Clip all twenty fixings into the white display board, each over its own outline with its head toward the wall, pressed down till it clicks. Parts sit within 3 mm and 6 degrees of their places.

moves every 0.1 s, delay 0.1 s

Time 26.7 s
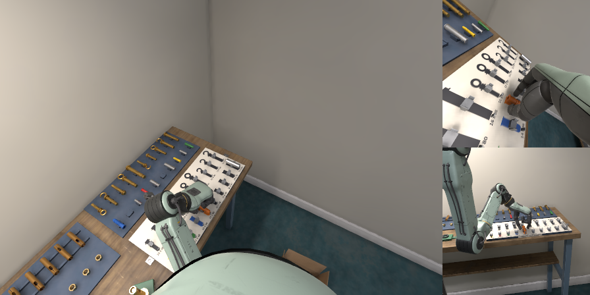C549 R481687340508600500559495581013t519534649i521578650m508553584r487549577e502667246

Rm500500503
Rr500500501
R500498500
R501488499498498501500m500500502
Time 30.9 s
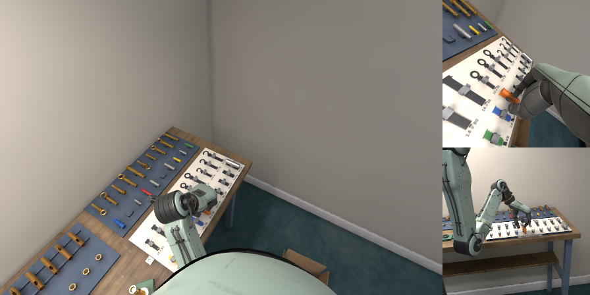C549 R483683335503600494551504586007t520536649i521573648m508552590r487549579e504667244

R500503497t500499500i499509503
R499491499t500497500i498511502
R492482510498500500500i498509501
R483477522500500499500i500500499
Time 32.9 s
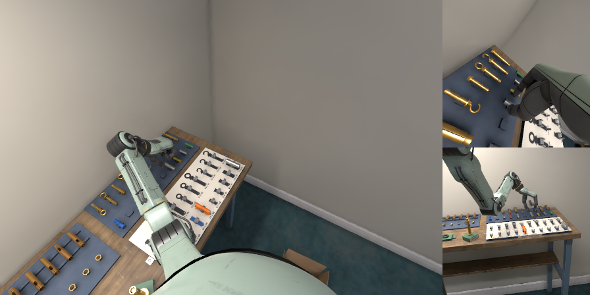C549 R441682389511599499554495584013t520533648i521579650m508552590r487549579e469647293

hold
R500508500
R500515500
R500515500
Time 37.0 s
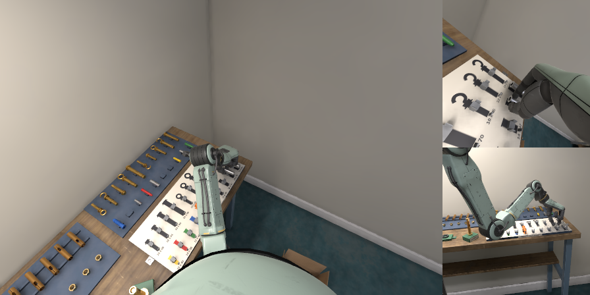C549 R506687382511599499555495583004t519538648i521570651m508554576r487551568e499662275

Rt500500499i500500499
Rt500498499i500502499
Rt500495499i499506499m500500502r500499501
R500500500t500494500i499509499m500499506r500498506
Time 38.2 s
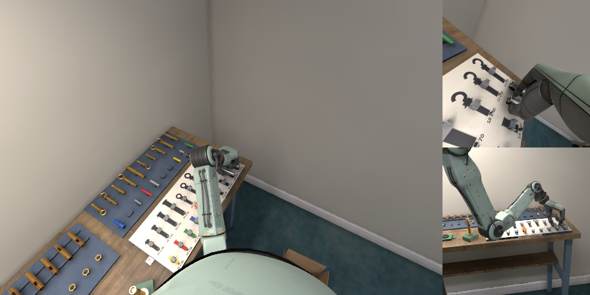C549 R506687382511599499555495583011t519536649i521577650m508553588r487548579e499662275

R501480497496498502500
R504483487494497504500r500500501
R506493478492496505500
R504500483
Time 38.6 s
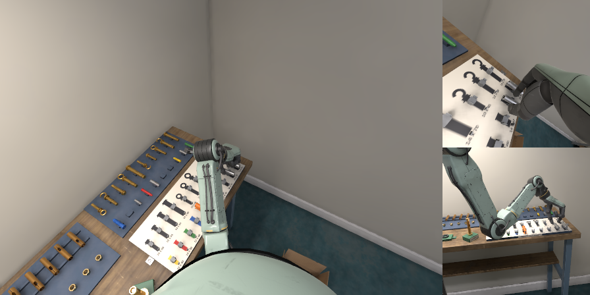C549 R508681376506599491551505586010t519535649i521577650m508553589r487548580e501662276

R501504494
R500509500499500500500
R501513501
R502513499
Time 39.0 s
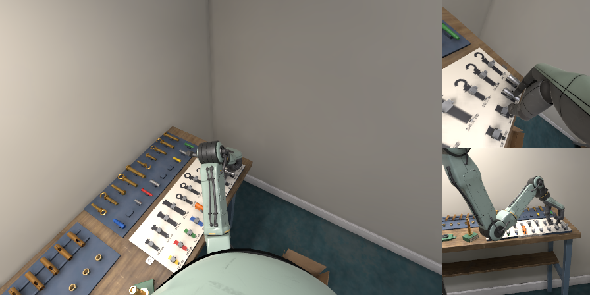C549 R508683375505599490551506586009t519535649i521574649m508553589r487548580e501662275

R501516498
R501516498i499504502
Ri499506502
Ri498508503
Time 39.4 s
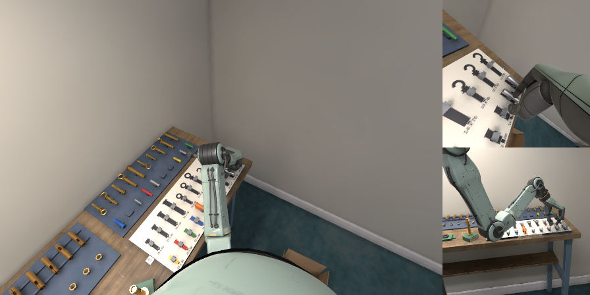C549 R509683376505600492551504586007t519536649i522571648m508553589r487548580e501662275

Ri498509503
R499513497i498511503
R500503497i498512503
R500492498i498512503
R501491499i498510502
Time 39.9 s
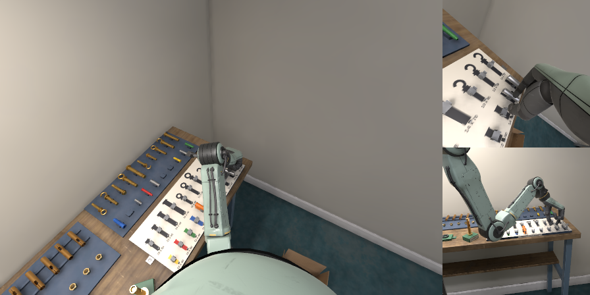C549 R508682375505599491551506586010t519536649i521577651m508553589r487548580e501662276

Ri500501500
Ri501495499
R500499500i501494498
R500500501
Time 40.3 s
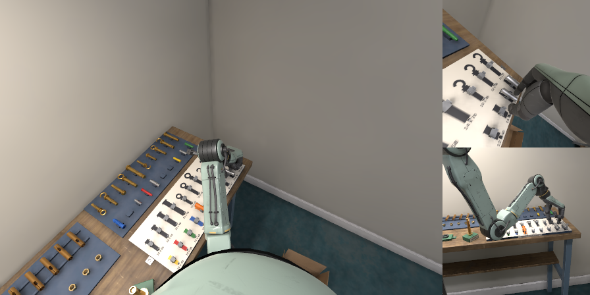C549 R508680374505599490551507586012t519536649i520580651m508553589r487548580e501662277

hold
R499499500i500499500
R491493499
R480487498502500501500t500499500i500501500
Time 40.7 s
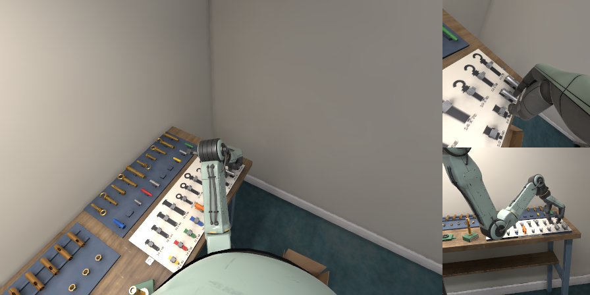C549 R508680374505599489551507586010t519535649i521577650m508553589r487548580e500661277

R464486497503501502500
R451488495503501502500
R445491494504501502500
R444495494504501502500
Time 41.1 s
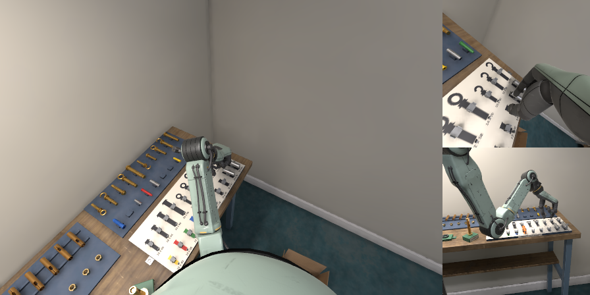C549 R490674373503600494552504586012t519535649i521578650m508553589r487548580e494661277

R444497495504501503500
R444499495504501503500
R444501495504500503500
R444503494504500503500
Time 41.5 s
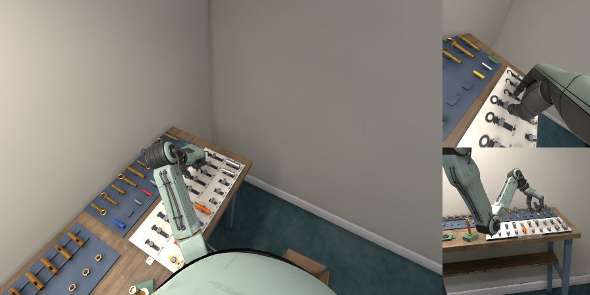C549 R465673371499600501553500585012t519535649i521578650m508553589r487548580e486660276

R444506494504501503500
R445507495504501503500
R450510496503500502500
R458513496503500502500
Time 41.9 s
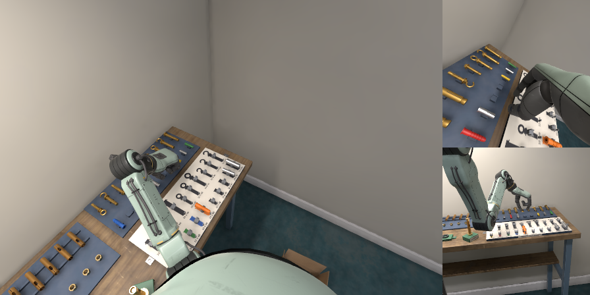C549 R441676369496600507554496584012t519535649i521578650m508553589r487548580e477658276

R471515497
R485514498501500501500
R494508500
R499503500
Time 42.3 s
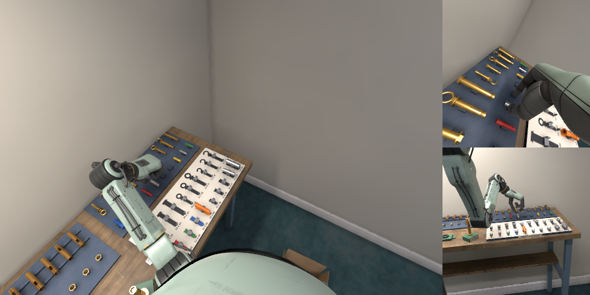C549 R429682368495599510554494584012t519535649i521578650m508553589r487548580e474657275

hold
hold
hold
R500507500500500501500
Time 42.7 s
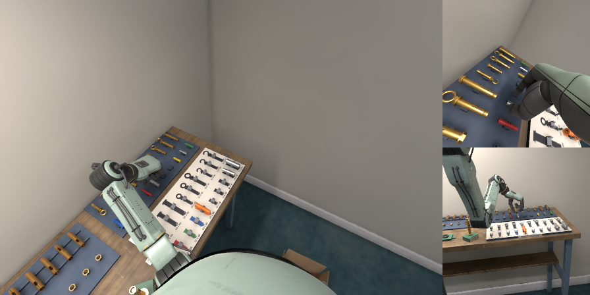C549 R429682368495599510554495584012t519535649i521578650m508553589r487548580e474657275

R500514500
R501515500
R501512500t500502500
R500508500t500505500i500496500
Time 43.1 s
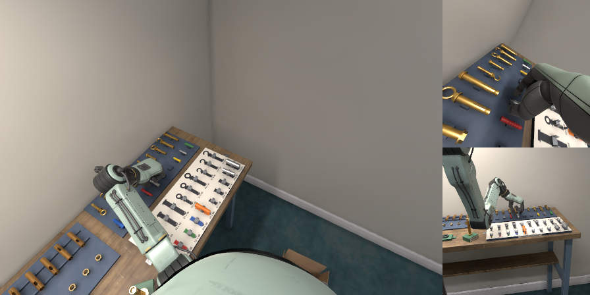C549 R429688368494599509554495584011t519535649i521578650m508553589r487548580e475658274

R500504500
Rt500504500
Rt500504500i500496500
Rt500504500
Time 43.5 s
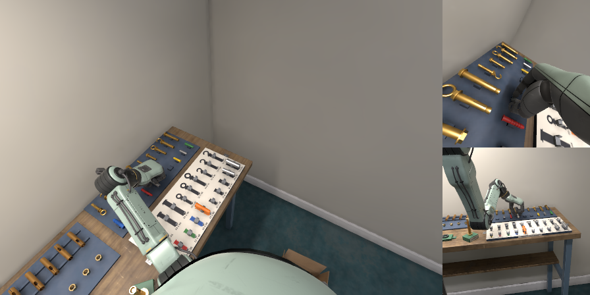C549 R429689368494599510554495584004t519540649i521573650m508553589r487548580e476658274

Rt500504500i500496500
Rt500500499i500499500
Rt501505498i501495498m500499499r500500499
Rt501509497i502491497m500499496r500500496
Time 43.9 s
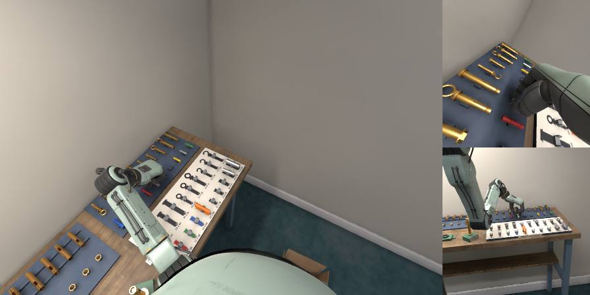C549 R429689368494599510554495584001t519542648i521571650m508553589r487548580e476658274

Rt501512496i502489496
R501498500t501510497i501492497m500500496r500500496
R504489500t500505499i500495499m500500496r500500496
R510479500t500504499i500497499m500500496
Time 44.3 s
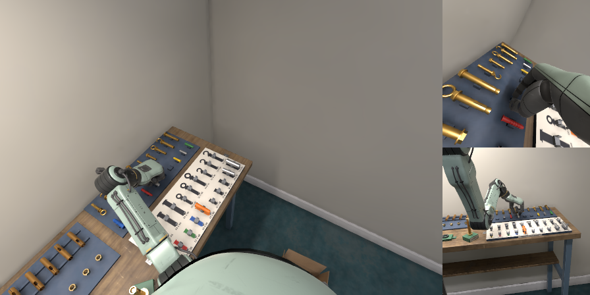C549 R430687368494599510554495584000t519543648i521571650m508552584r487548575e476658274

R525474501t501504499m500500496r500501497
R541473501m500500497r500501497
R550478501t501505499i501495499m500501497r500501498
R553485501t501506498i501494498m500501497r500501498
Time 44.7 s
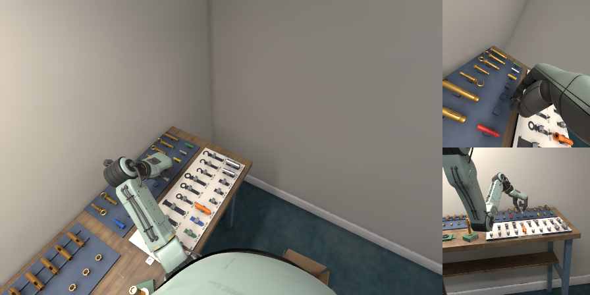C549 R446676368493599510554495584000t520543648i521571650m508553580r487549571e482660273

R554491502t501507498i501492498r500501498
R554494502t501509498i501491498m500501498r500501498
R554497502t501510497i501490497r500501498
R554500502t501511497i502489497m500500499r500501499
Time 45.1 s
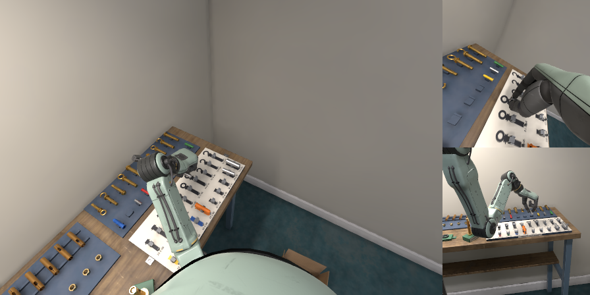C549 R470673369493599509554496584000t520543648i521571650m508554577r487551568e492663269

R554503501i502489496m500500499
R554506501t501512496i502488496
R548510502r500501499
R540514502
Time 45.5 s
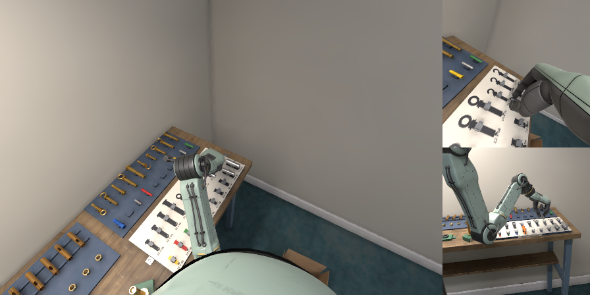C549 R493676370493599509554496584000t519543648i522570650m508554576r487551568e499665264

R527516500
R515515500
R505510500
Rt502508498i501493498
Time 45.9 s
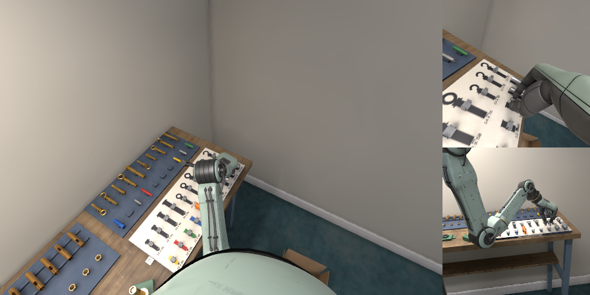C549 R501682370494599509554496584000t519543648i522570650m508554576r487552567e502666260

Rt501505499i500496499r500500501
R500499500m500500501r500499502
Rm500499502
hold
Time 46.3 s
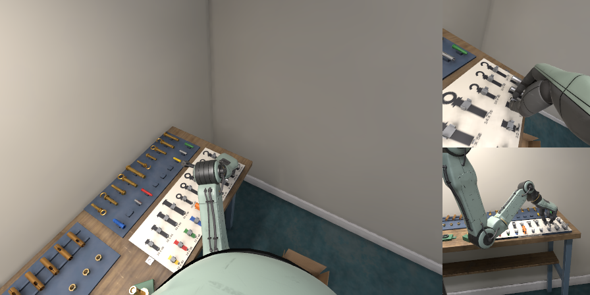C549 R501682370494599510554495584001t519543648i521571650m508553577r487551569e502666260

R500501500
R500506501499501498500
R500511501499503497500
R499511501499502498500
R500509500
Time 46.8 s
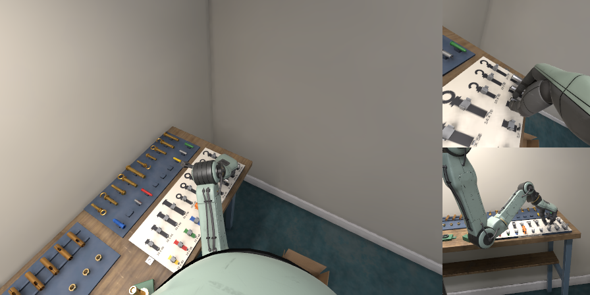C549 R501685370497600509556495582000t519543648i521571650m508553578r487551569e501666260

R500506499
R501503499t501504499i501496499m500500501r500500501
Rt500501500i500499500
Rt500499500i500501500m500500499r500500499
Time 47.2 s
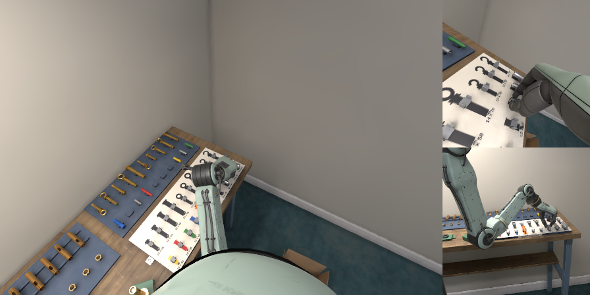C549 R501687370497600508556495583001t520542649i521571650m508553578r487551569e501666259

Rm500500499r500500499
Rt500499500i500501500
Rt500499500i500501500
Rt500497500i499503500
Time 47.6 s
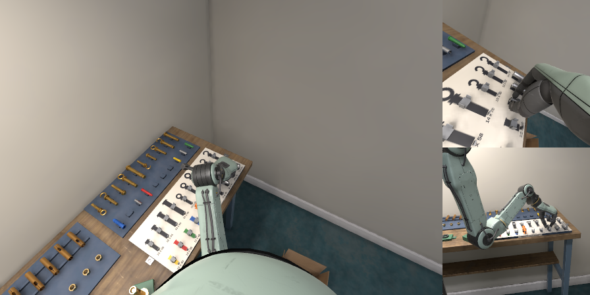C549 R501687370497600508556495583003t519541649i521573650m509553577r487551569e502666259

Rt500497500i499503500
Rt500497500m500500502r500499504
Ri500501500m500497505r500498507
Rm499499508r500498508
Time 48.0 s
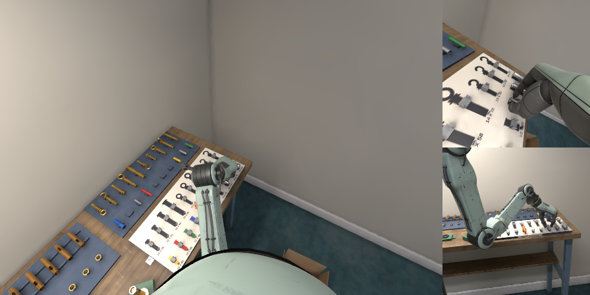C549 R501687370497600508556495583008t519538649i521576650m509553579r487550571e502666259

Rm499501506r500499506
Rm500500504r500499504
Rm500500503r500500502
Rm500500503
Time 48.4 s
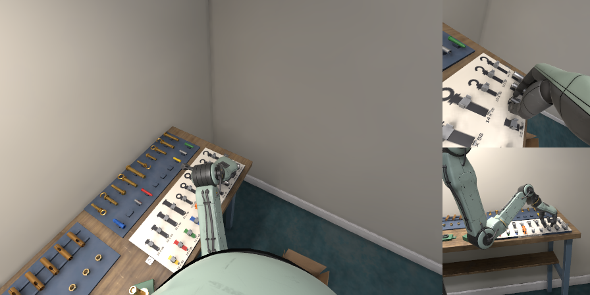C549 R501687370497600508556495583007t519537649i521576650m508551587r487548579e502666259

R500499500r500500501
R500490499498499500500m500501502
R501482497496497500500
R503485489493496499500
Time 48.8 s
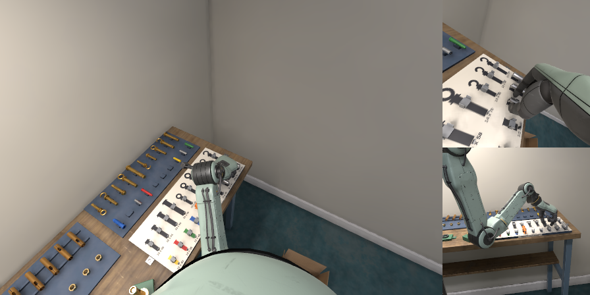C549 R501683369497600505554497584008t519537649i521576650m508552589r487548580e501666262

R506494481491495499500
R504500485
R502504494498499500500
R501509499
